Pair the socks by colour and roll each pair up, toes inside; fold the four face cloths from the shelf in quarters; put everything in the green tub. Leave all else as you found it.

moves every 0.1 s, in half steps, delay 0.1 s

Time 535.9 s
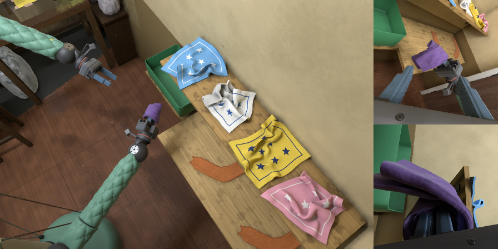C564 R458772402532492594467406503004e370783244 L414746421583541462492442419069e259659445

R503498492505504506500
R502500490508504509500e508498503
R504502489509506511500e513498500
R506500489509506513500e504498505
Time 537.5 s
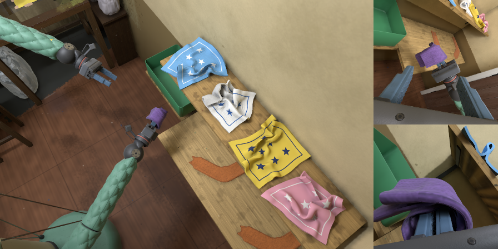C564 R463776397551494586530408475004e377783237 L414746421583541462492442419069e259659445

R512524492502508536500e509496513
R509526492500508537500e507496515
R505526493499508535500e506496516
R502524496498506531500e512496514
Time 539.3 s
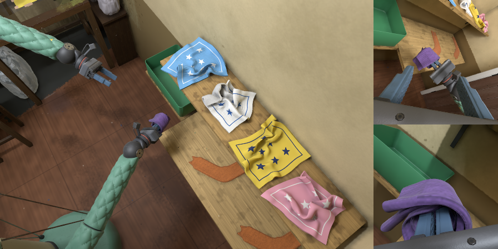C564 R466788396556521580567432471004e381783237 L414746421583541462492442419069e259659445

hold
R497496497 L503498495498500501503
R498496494 L506498492497502503505
R496498493 L512498487494504502500
R496500490 L516498481493506504506
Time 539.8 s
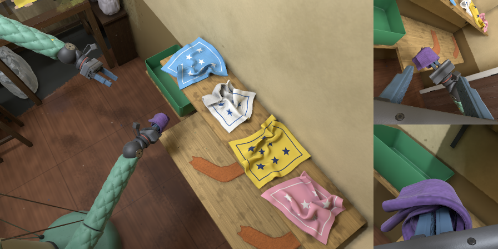C564 R466788396556521580567432471004e381783237 L415746420582541461492440420074e260659445

R492500488 L522500476491510508500
R491498487 L526502475488512510500
R491498484 L529506472488512513500e577480513
R490498482 L529508467487512516504e581478512
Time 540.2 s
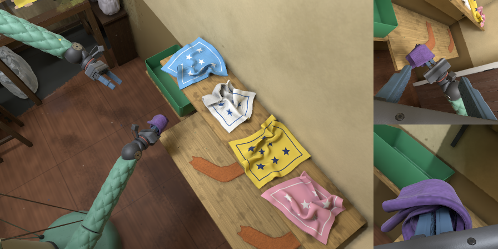C564 R464789393556521580567432471004e379783234 L420747415576543451491432427075e272655447

R490500482 L530510464487512519500e589474511
R487502482 L528516462487512522500e592484508
R487498482 L531514465490512525500e590486504
R488498484 L528520465492510528503e588490501
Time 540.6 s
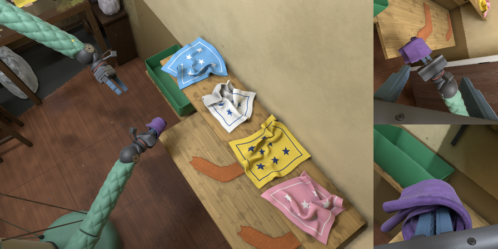C564 R462789390556521580567432471004e377784231 L427751408564549440495425434079e288650449

R490502482 L527524467494508529500e588490498
R490500482 L524524469495508531500e588492495
R490500485 L522524473498506531500e581494493
R491498487 L521524472499504530504e584496491
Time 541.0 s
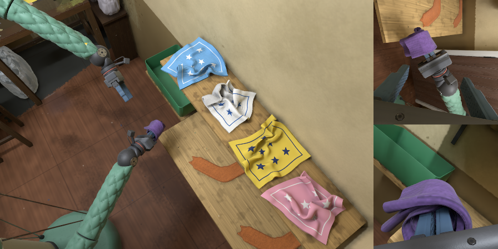C564 R460790387556521580567432471004e375785229 L432756403550557435507423437082e301648448

R491500487 L517524474501502528500e573498490
R492498488 L516520478504500526500e567502489
L516522481505498524500e566504488
R498496494 L516520481505498524503e560502487
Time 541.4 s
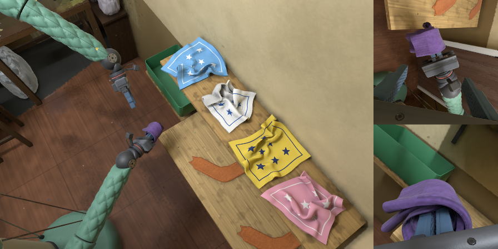C564 R459790385556521580567432471004e373786227 L436761399537567435522426436086e315646446

L514524480507496526500e562510486
L518520481507494526500e565504484
L518522484508492525500e568500481
L518524484511492525504e567502479
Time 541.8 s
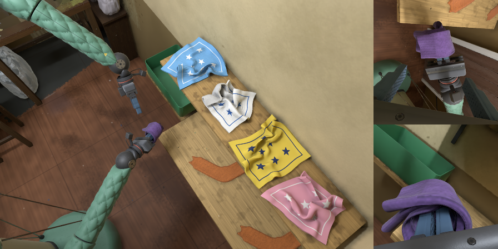C564 R459791385556521580567432471004e373785226 L439767396526575439537434435089e326644444

L519520486514490525500e564504479
L518520487512488524500e563502478
L519520489514486522500e566502475
L522518489515486521503e564502474
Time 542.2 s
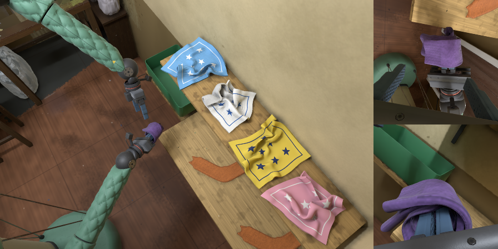C564 R459791385556521580567432471004e373786226 L443772393517584448553448433093e339642440

L522520489517484520500e562508473
L522516492517484517500e559506473
L522514495516482515500e554508474
L522512495516482513504e550510475
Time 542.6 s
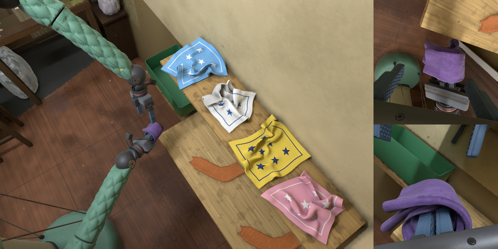C564 R459791385556521580567432471004e373786226 L448776392510591459567464435096e350640434

L520512493515484511500e544516478
L519508494513484509500e537520481
L517506496513484509500e532518483
L516506494514486507503e534516481
